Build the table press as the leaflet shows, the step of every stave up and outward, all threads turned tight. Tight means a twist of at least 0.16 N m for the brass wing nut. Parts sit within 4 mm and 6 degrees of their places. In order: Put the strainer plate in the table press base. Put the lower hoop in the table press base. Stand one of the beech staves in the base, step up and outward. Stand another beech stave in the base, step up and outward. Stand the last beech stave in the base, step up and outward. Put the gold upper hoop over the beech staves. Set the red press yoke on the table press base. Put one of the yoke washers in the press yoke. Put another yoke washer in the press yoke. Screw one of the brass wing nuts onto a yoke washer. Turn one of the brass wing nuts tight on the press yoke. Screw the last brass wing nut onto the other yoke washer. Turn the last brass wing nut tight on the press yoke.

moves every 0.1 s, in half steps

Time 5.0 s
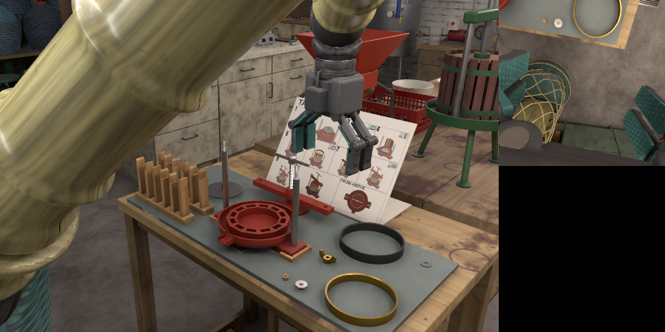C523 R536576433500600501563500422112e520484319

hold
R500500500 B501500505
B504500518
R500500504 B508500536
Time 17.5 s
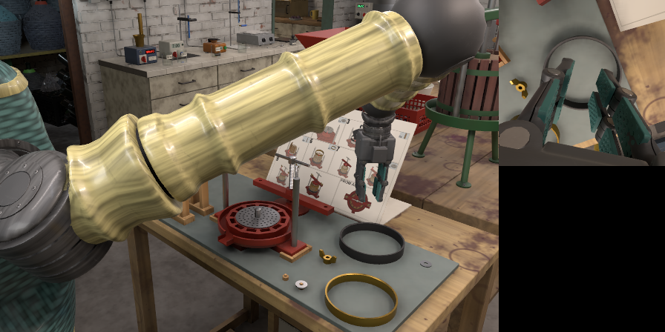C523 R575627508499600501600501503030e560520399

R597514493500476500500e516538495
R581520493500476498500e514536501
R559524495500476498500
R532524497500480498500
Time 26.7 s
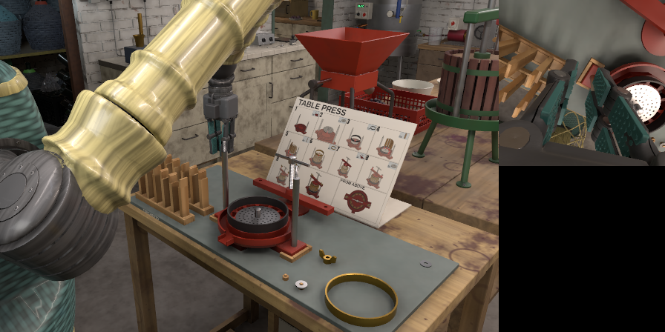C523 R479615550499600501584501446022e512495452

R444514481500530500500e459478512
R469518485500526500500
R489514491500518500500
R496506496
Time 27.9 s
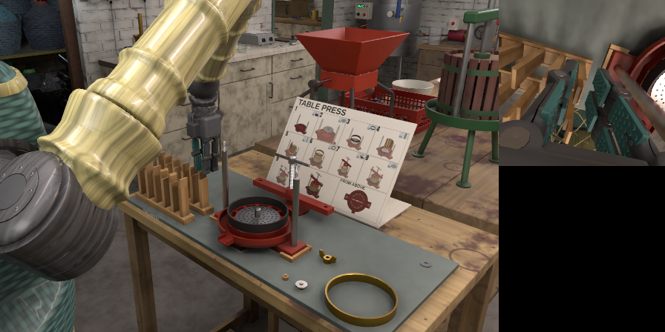C523 R471627547500600501572500430022e504495458

R500522500e501510508
hold
R498502500
R500500500500500500478
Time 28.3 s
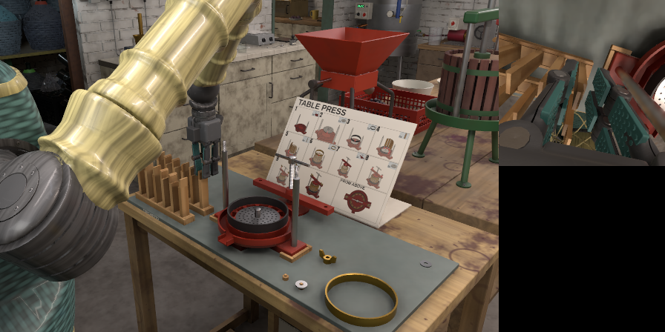C523 R471629547500600501572501430022e504496459

R500500500
hold
hold
hold
hold
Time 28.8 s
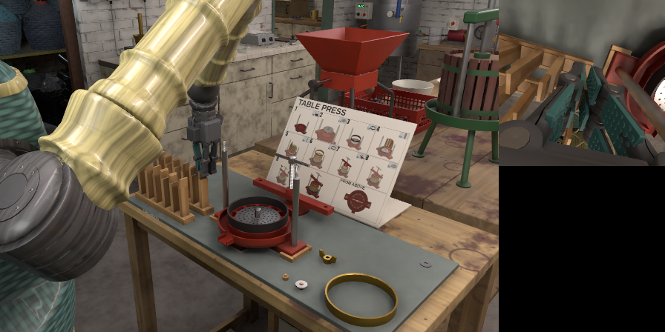C523 R471629547500600501572501430006e504496459

R500474500
R500448496500504500500
R500434478500510500500
R500440456500516500500e503450448
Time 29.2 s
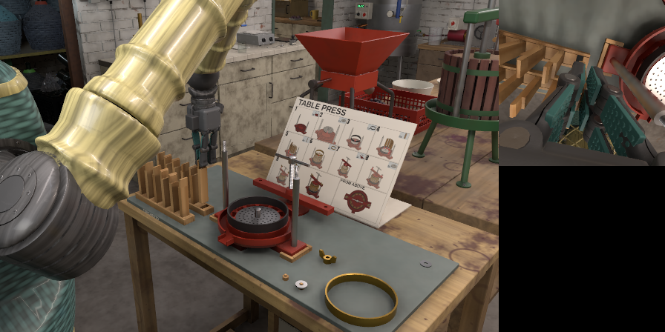C523 R471619543500600501568501427006e504490454

R510446433500520502500
R520454413500520502500
R533462407500518500500
R544470410498518500500e524460418
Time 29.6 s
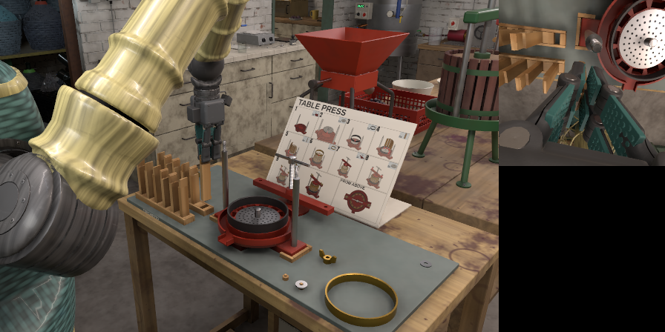C523 R476609525500600502557502418006e506478438

R554476417496516502500e536472417
R565480422496516502500e536478419
R575482427498516500500e536482419
R582484435498516498500e535488423
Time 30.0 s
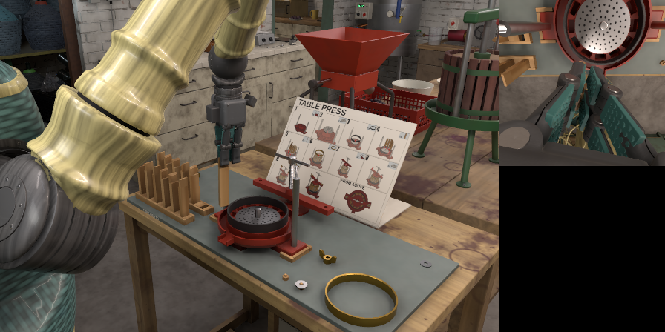C523 R491605508499600501546502411006e514472419

R589488448498518498500e534496433
R594496458498518500500
R587506474498518500500
R572518484498520500500
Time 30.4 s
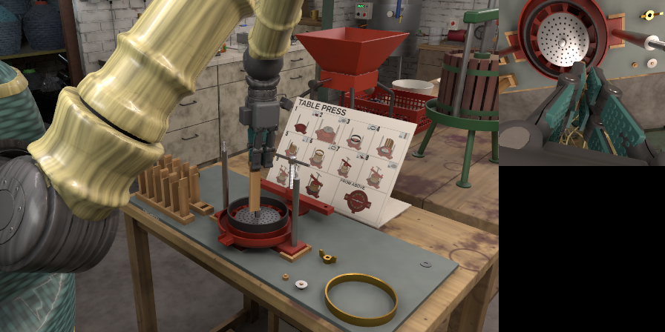C523 R510605501499600501534501406006e521473407

R545532494500516498500e511512507
R518540500500510498500e506512521
R504536500e502510524
R502526500e500508518
